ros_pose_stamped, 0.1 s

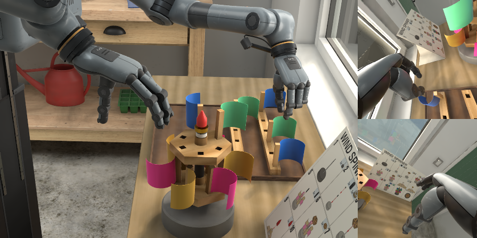R 466 -294 379, 22 1 -98, 97 6 22, 96, tips 17 -13 122, 29 106 123, 6 107 125, -18 107 121. L 650 201 194, 1 -6 -100, -69 72 -5, 11, tips 17 -27 123, 25 -65 125, 6 -44 75, -13 -40 66. Base. Camera 828 -1047 812, -31 83 -47, 93 36 2
right_pose: {position: {x: 0.4658, y: -0.2943, z: 0.3793}, orientation: {x: 0.681, y: 0.724, z: 0.079, w: 0.076}}
right_gripper: {position: 0.0960}
right_thumb: {thumb_x: 0.0169, thumb_y: -0.0128, thumb_z: 0.1219}
right_index: {index_x: 0.0291, index_y: 0.1060, index_z: 0.1235}
right_middle: {middle_x: 0.0056, middle_y: 0.1070, middle_z: 0.1246}
right_ring: {ring_x: -0.0180, ring_y: 0.1068, ring_z: 0.1211}
left_pose: {position: {x: 0.6495, y: 0.2009, z: 0.1937}, orientation: {x: 0.372, y: -0.928, z: 0.030, w: 0.006}}
left_gripper: {position: 0.0108}
left_thumb: {thumb_x: 0.0169, thumb_y: -0.0273, thumb_z: 0.1229}
left_index: {index_x: 0.0252, index_y: -0.0654, index_z: 0.1247}
left_middle: {middle_x: 0.0056, middle_y: -0.0439, middle_z: 0.0745}
left_ring: {ring_x: -0.0131, ring_y: -0.0399, ring_z: 0.0663}
base: {forward: 0.0000, left: 0.0000, turn_left: 0.000}

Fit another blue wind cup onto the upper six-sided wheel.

right_pose: {position: {x: 0.4659, y: -0.2945, z: 0.3792}, orientation: {x: 0.681, y: 0.724, z: 0.079, w: 0.076}}
right_thumb: {thumb_x: 0.0168, thumb_y: -0.0127, thumb_z: 0.1219}
right_index: {index_x: 0.0291, index_y: 0.1059, index_z: 0.1235}
left_pose: {position: {x: 0.6514, y: 0.2064, z: 0.1487}, orientation: {x: 0.362, y: -0.932, z: 0.030, w: 0.002}}
left_gripper: {position: 0.0109}
left_thumb: {thumb_x: 0.0171, thumb_y: -0.0270, thumb_z: 0.1229}
left_index: {index_x: 0.0247, index_y: -0.0655, index_z: 0.1247}
left_middle: {middle_x: 0.0056, middle_y: -0.0439, middle_z: 0.0743}
left_ring: {ring_x: -0.0132, ring_y: -0.0400, ring_z: 0.0662}
